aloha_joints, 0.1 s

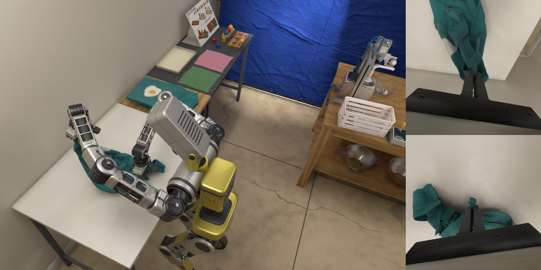R joints 108 12 -117 110 -80 63 86, 345 -7 56, 0 0 -100, -11 99 0, 4. L joints 120 10 -105 48 -68 94 -148, 579 101 328, 19 -1 -98, 9 100 1, 4. Torso joints 358. Base. Camera -274 738 1385, 25 -64 -73, -91 -41 4
[2.101, 0.182, -1.827, 0.846, -1.193, 1.648, -2.592, 0.04, 1.881, 0.209, -2.040, 1.928, -1.405, 1.095, 1.496, 0.04, 0.358, 0.000, 0.000, 0.000]

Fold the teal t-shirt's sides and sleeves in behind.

[2.114, 0.220, -1.823, 0.880, -1.189, 1.662, -2.599, 0.00, 1.915, 0.234, -2.008, 1.946, -1.363, 1.136, 1.434, 0.00, 0.358, 0.000, 0.000, 0.000]
